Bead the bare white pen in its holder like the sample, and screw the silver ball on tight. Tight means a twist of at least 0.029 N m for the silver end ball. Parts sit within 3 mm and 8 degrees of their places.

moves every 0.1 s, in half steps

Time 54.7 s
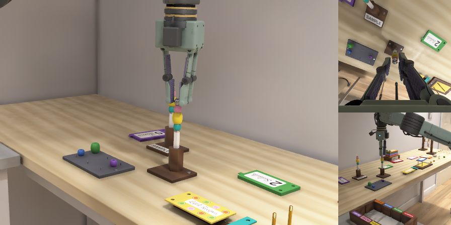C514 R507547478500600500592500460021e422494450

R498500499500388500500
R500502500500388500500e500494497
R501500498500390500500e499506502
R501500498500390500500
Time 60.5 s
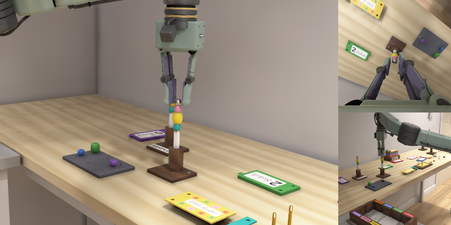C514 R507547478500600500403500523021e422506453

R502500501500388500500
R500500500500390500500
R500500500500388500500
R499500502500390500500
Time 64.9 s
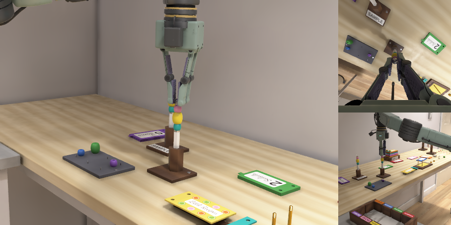C514 R507547478500600500591500458012e422501452

R500500500501610498500
R500500500501610498500
R502500501500612500500
R502500501500612500500
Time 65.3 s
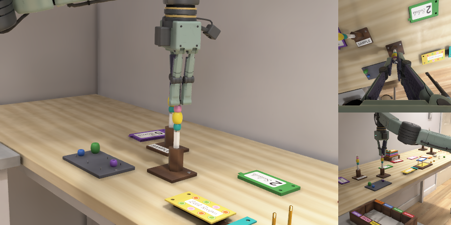C514 R507547478500600500531500405012e422504453

R500500500500610500500e500498500
R500500500500612500500
R500500500500610500500
R500500500500612500500
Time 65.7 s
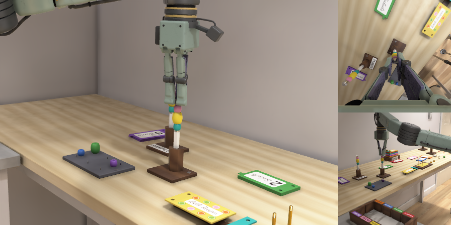C514 R507547478500600500452500412012e422506453

R500500500500610500500e500490497
R501500498500610500500
R500500500500612500500
R500500500500612500500
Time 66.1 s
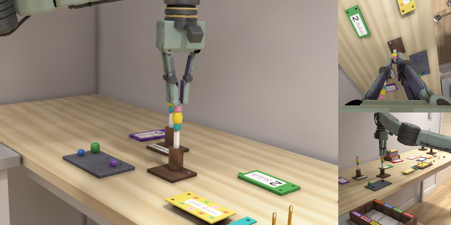C514 R507547478500600500406500465012e423506453

R500500500500612500500e498496499
R501500498500612500500e496482495
R500500500500612500500
R498500499500612500504
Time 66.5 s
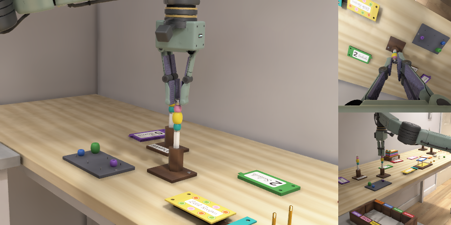C514 R507547478500600500415500552012e422505453

R498500499500614500500
R500500500502588501500
R500500500500544500500
hold
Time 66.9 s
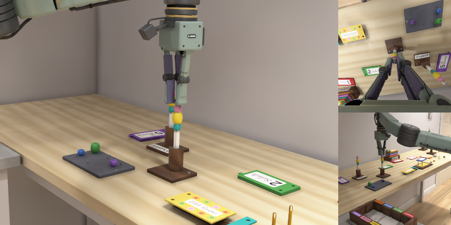C514 R507547478500600500451500587012e423507454

hold
hold
hold
R500500500500500500510
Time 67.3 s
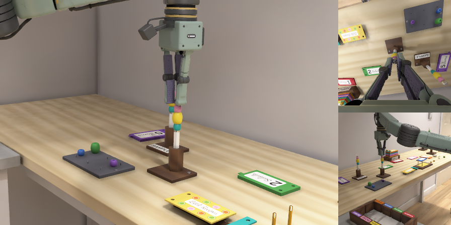C514 R507547478500600500451501587012e423507454

hold
hold
hold
hold
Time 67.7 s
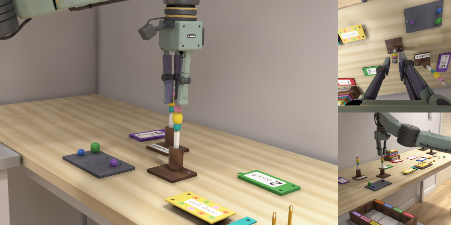C514 R507547478500600500451501587022e423507454

hold
R500490500500500500538
R500472500
R500450500
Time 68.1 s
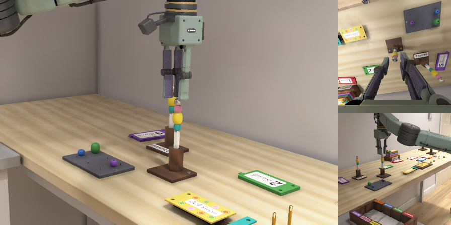C514 R507543478500600499451501587032e423506453

R500430500
R500424500
R501430498
R500450500
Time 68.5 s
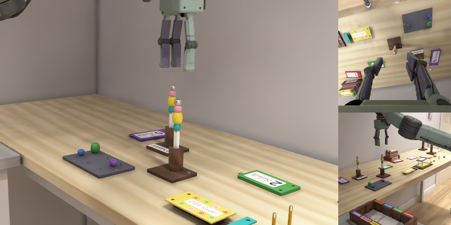C514 R507530478500600500451501587060e426499451

R500466500
R500482500
R500492500
R500498500
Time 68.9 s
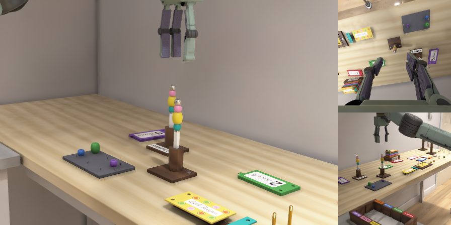C514 R507525478500600499451501587060e427496450

hold
hold
hold
hold
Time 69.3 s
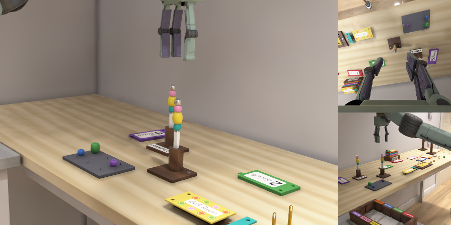C514 R507525478500600500451501587060e427496450

hold
hold
hold
hold
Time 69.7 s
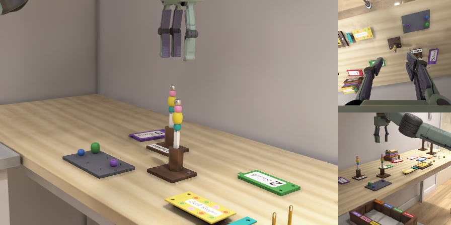C514 R507525478500600500451500587060e427496450

done
